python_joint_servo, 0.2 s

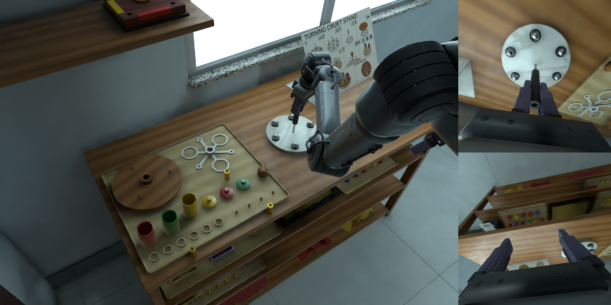R joints -35 19 -16 135 -12 -71 17, 287 -159 144, 40 14 -91, -34 94 0, 94. L joints 20 4 -23 83 24 -95 30, 553 178 132, 15 11 -98, -54 84 1, 19. Torso joints 567. Base. Camera -324 625 923, 67 -15 -73, -22 -98 0
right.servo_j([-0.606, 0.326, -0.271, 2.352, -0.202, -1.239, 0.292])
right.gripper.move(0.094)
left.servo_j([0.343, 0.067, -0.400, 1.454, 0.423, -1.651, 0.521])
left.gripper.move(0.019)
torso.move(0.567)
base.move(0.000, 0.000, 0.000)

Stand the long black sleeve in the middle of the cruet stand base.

left.servo_j([0.327, 0.034, -0.366, 1.379, 0.411, -1.571, 0.506])
left.gripper.move(0.000)
